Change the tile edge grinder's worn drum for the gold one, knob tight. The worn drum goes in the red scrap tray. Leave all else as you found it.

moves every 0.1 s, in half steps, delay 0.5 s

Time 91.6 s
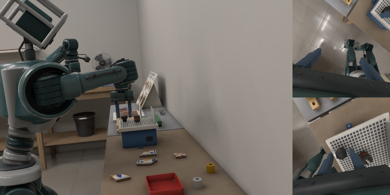C508 R467571609500600500600500490046e478513535 L405536626500600500546500411110e348515659

R532548479500504500500
R511556493
R500550500 L500500500
R500538500
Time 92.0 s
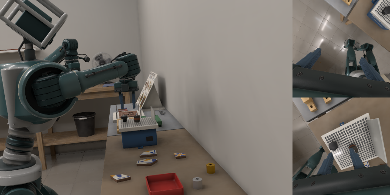C508 R476562603500600500599500486046e483509528 L405536626500600500546500411110e348515659

R500522500
hold
hold
R500500500500500500460
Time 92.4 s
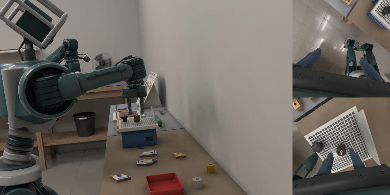C508 R482572600500600500599500484046e486515525 L405536626500600500546500411110e348515659

R500500500500500500460
R500500500500500500460
hold
R500500500500500500460
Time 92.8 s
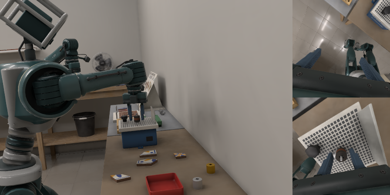C508 R482576600500600500599500484046e486516525 L405536626500600500546500411110e348515659

R500500500500500500465
hold
hold
hold
hold
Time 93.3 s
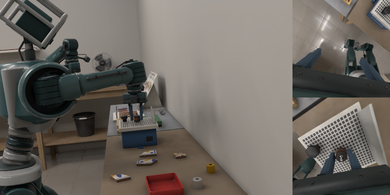C508 R482576600500600500599500484029e486516525 L405536626500600500546500411110e348515659

R500482500
R500464500
R500448500e496464499
R501442496e497462497
R503434486500504500500
R507434466500508500500
R512456432500514500500
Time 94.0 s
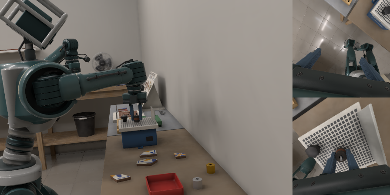C508 R482574600500600500599500484028e486515525 L405536626500600500546500411110e348515659

R517482405498522499500
R520498391499526502500
R519502386499526502500
R519506386497524501500
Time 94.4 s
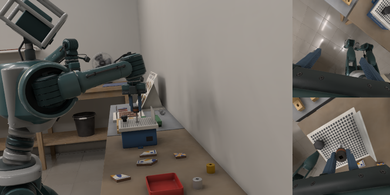C508 R483561598500600500598500482028e487507521 L405536626500600500546500411110e348514659

R519508386497524501500
R518510388497526501500e508500389
R518512388500526500500e499502388
R518516388500526500500e491508387
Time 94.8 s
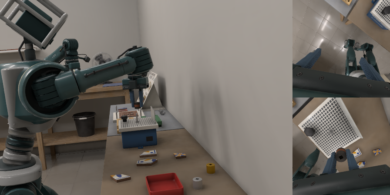C508 R486557578501600501595500467028e495505500 L405536626500600500546500411110e348515659

R518520388499526502500
R518524388497524501500
R520526389498524499500
R520528391498524499500
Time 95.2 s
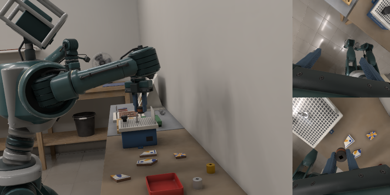C508 R490559555500600500587500451028e497505477 L405536626500600500546500411110e348515659

R520528391498524499500
R517528392500524500500
R517528392500526500500e434524406
R518528390497526501500e429520415
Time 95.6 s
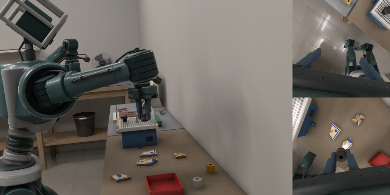C508 R493564531500600500577500436028e492510453 L405536626500600500546500411110e348515659

R518528390497524501500
R519528393500524500500
R519528393498524499500
R518530394498524499500
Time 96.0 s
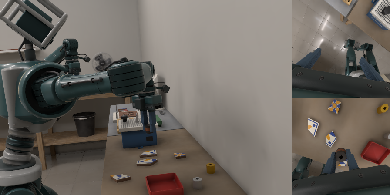C508 R497570509500600501564500424028e480516432 L405536626500600500546500411110e348514659

R517532400498522499500
R511538430500516500500
R506540464500508500500
R504526489
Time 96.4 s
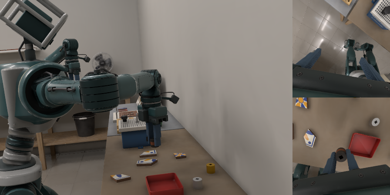C508 R501576486500600501550501413028e464521418 L405536626500600500546500411110e348515659

R501508498
hold
hold
R499512497
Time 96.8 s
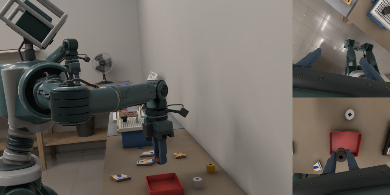C508 R503584468499600501537501407028e454524412 L405536626500600500546500411110e348515659

R497528497
R497546497
R499556497
R499550497
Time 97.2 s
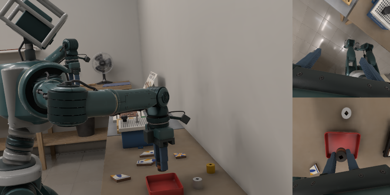C508 R504586467500600500537500407028e453524412 L405536626500600500546500411110e348515659

R500536500
R500524500
R500518500
R500510500
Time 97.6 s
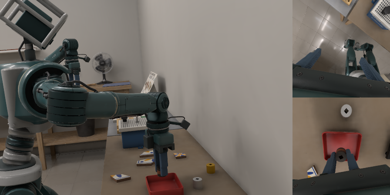C508 R503593467500600500537500407028e454524412 L405536626500600500546500411110e348515659

hold
hold
hold
R500502500
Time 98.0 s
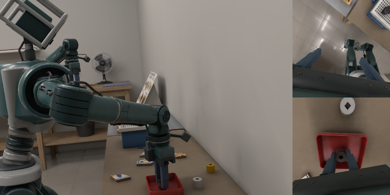C508 R503600467500600500537500407028e455524413 L405536626500600500546500411110e348515659

hold
R500504500
hold
hold
R500504500500500500520
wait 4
